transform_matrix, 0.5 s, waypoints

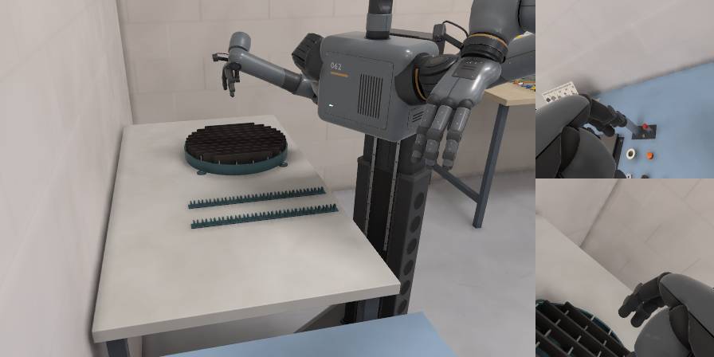R 26 -660 251, -2 -6 -100, -46 -88 6, 63, tips 17 7 124, 27 86 125, 6 86 125, -13 40 66. L 469 415 454, 1 1 -100, -100 -9 -1, 96, tips 17 13 122, 29 -106 123, 6 -107 125, -18 -107 121. Base. Camera 1126 717 725, -62 -65 -44, -73 69 0
right matrix: 0.887 -0.462 -0.016 0.026 -0.462 -0.885 -0.058 -0.660 0.012 0.059 -0.998 0.251; gripper: 0.063; thumb: 0.017 0.007 0.124; index: 0.027 0.086 0.125; middle: 0.006 0.086 0.125; ring: -0.013 0.040 0.066
left matrix: 0.088 -0.996 0.005 0.469 -0.996 -0.088 0.006 0.415 -0.006 -0.006 -1.000 0.454; gripper: 0.096; thumb: 0.017 0.013 0.122; index: 0.029 -0.106 0.123; middle: 0.006 -0.107 0.125; ring: -0.018 -0.107 0.121
base: 0.000 0.000 0.000

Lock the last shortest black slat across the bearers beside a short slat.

done
